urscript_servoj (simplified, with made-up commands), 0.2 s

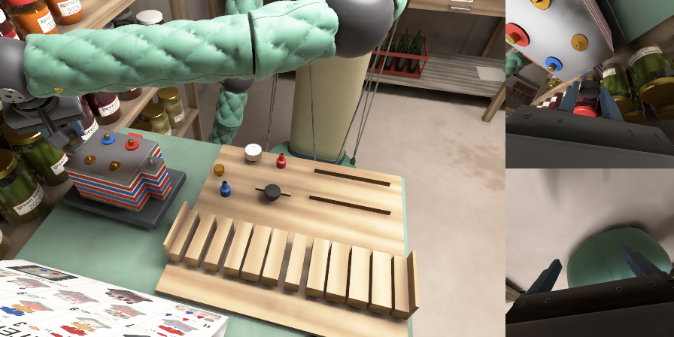R joints 23 -4 126 28 105 47 9, 267 -297 198, -36 34 -87, -87 -46 18, 110. L joints 73 -10 -82 52 94 -82 -77, 790 -374 998, -31 -29 -91, 69 -72 -1, 38. Torso joints 817. Base. Camera 1115 157 1441, -62 -25 -74, -37 93 -1
right: servoj([0.4015, -0.0674, 2.1912, 0.4847, 1.8334, 0.8271, 0.1499])
right: rq_move(0)
left: servoj([1.2806, -0.1782, -1.4302, 0.9073, 1.6488, -1.4357, -1.3428])
left: rq_move(166)
set_torso([0.817])
set_base([0.000, 0.000, 0.0000])

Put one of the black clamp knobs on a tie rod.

right: servoj([0.4056, -0.0722, 2.1934, 0.4967, 1.8366, 0.8271, 0.1423])
left: servoj([1.2696, -0.1139, -1.4418, 1.0358, 1.5882, -1.3015, -1.0021])
left: rq_move(140)
set_base([0.000, 0.000, -0.0003])
